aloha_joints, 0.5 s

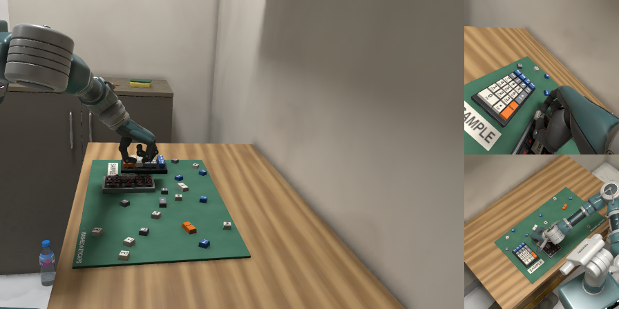R joints 99 32 -116 123 44 -60 88, 474 18 52, 1 2 -100, 94 35 1, 5, tips 18 33 106, 18 60 108, 7 45 65, -10 42 58, -21 41 52. Torso joints 647. Base. Camera 634 -1065 463, 8 95 -32, 99 -5 9
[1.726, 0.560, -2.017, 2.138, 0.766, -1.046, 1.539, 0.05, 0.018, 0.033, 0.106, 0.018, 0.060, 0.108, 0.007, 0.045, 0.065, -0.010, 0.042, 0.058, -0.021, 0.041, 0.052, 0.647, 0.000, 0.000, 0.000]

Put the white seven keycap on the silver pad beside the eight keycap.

[1.697, 0.569, -2.024, 2.204, 0.720, -1.196, 1.714, 0.00, 0.018, 0.036, 0.104, 0.019, 0.055, 0.106, 0.007, 0.045, 0.065, -0.010, 0.042, 0.058, -0.021, 0.041, 0.052, 0.649, 0.000, 0.000, 0.000]
